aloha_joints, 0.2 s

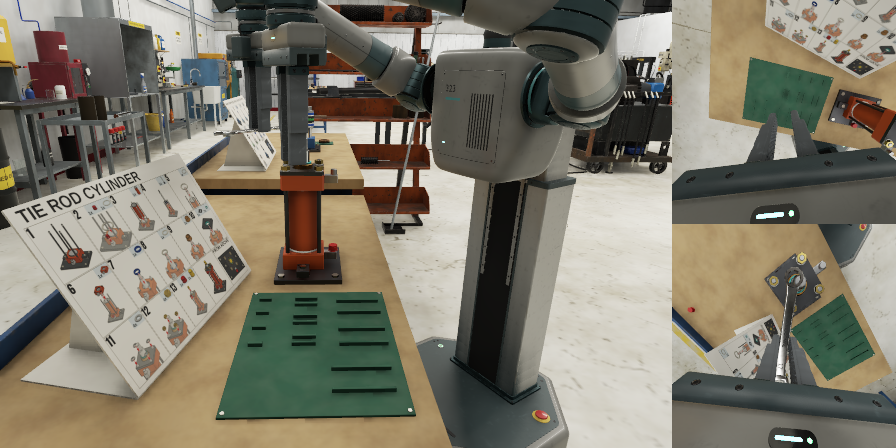R joints 122 20 -109 86 -60 86 44, 625 -78 329, 0 0 -100, -27 96 0, 17. L joints 107 29 -89 78 -78 102 -138, 683 184 318, 0 0 -100, -15 -99 0, 25. Torso joints 637. Base. Camera 962 745 430, -50 -80 -33, -85 53 1
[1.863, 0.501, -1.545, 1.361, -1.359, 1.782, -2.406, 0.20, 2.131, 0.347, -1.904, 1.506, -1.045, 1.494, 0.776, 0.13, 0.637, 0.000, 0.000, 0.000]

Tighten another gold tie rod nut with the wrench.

[1.863, 0.501, -1.545, 1.361, -1.359, 1.783, -2.406, 0.20, 2.070, 0.404, -1.832, 1.517, -1.118, 1.547, 0.224, 0.00, 0.637, 0.000, 0.000, 0.000]
